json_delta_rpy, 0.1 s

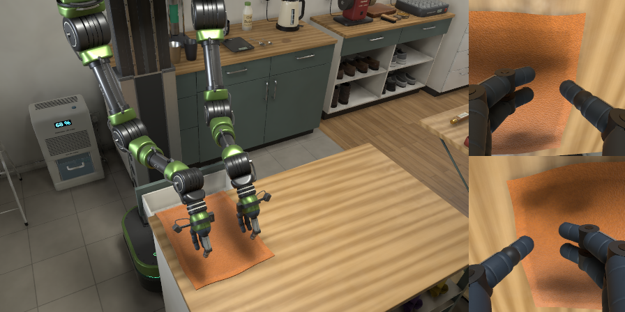R 697 -85 900, 14 0 -99, -99 1 -14, 25, tips 0 -22 146, 12 20 147, -12 20 147. L 699 85 900, 14 0 -99, 99 -1 14, 24, tips 0 22 146, 12 -20 147, -12 -20 147. Base. Camera 1425 -376 1901, -69 37 -62, 46 89 2

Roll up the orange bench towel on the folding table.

{"right": {"position": {"x": 0.5, "y": 0.0, "z": -4.4}}, "left": {"position": {"x": 0.4, "y": 0.0, "z": -4.4}}}
